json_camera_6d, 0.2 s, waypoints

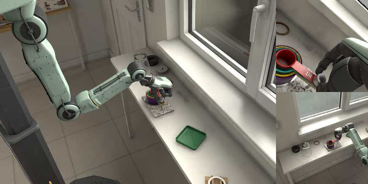R 119 30 1475, 11 77 63, 89 -36 28, 7, tips 10 37 149, 29 73 150, 9 53 84, -13 50 75. Base. Camera 1064, -11 -77 -63
{"arm": {"position": [0.119, 0.030, 1.475], "rotation": [-0.446, -0.532, 0.719, 0.888, -0.361, 0.284], "gripper": 0.007, "thumb": [0.010, 0.037, 0.149], "index": [0.029, 0.073, 0.150], "middle": [0.009, 0.053, 0.084], "ring": [-0.013, 0.050, 0.075]}, "base": [0.000, 0.000, 0.000]}

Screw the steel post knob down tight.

{"arm": {"position": [0.119, 0.030, 1.475], "rotation": [-0.446, -0.532, 0.720, 0.889, -0.359, 0.285], "gripper": 0.000, "thumb": [0.015, 0.040, 0.148], "index": [0.027, 0.071, 0.149], "middle": [0.008, 0.053, 0.084], "ring": [-0.013, 0.050, 0.074]}, "base": [0.000, 0.000, 0.000]}
